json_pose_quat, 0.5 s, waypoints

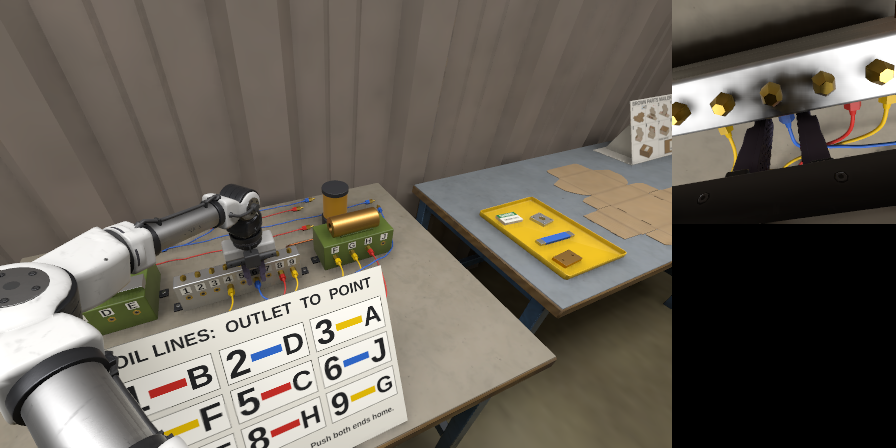R 805 -42 66, 1 1 -100, 1 -100 -1, 23. Base. Camera 251 -32 630, 74 -30 -61, -37 -93 0
{"arm": {"position": [0.805, -0.042, 0.066], "rotation": [0.003, -1.000, -0.006, -0.004], "gripper": 0.023}, "base": [0.000, 0.000, 0.000]}

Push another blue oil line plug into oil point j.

{"arm": {"position": [0.795, -0.043, 0.177]}}
